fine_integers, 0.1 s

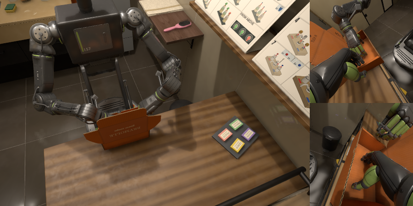R 445 -7 836, 1 1 -100, 21 98 1, 86, tips 16 -4 124, 21 96 126, 4 97 124, -13 98 122, -28 98 106. L 459 147 922, -1 0 -100, 0 100 0, 24, tips 15 -28 124, 21 -66 126, 4 -67 126, -12 -67 122, -28 -69 109. Base. Camera 963 -26 1734, -55 23 -81, 35 93 3
44495,-667,83588,3292,31113,154,8576,1598,-416,12388,2096,9616,12556,426,9705,12437,-1255,9780,12190,-2811,9760,10559,45910,14654,92215,-71,-31365,45,2373,1481,-2766,12380,2115,-6624,12558,357,-6654,12569,-1246,-6658,12176,-2770,-6893,10935,0,0,0

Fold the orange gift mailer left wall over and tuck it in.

44313,-992,82331,3316,31235,-24,8377,1521,-187,12424,2090,9663,12549,354,9597,12554,-1259,9763,12192,-2807,9747,10565,45907,14642,92120,-65,-31354,44,2386,1468,-2764,12381,2118,-6619,12555,355,-6635,12562,-1243,-6662,12180,-2779,-6907,10936,4,-8,0
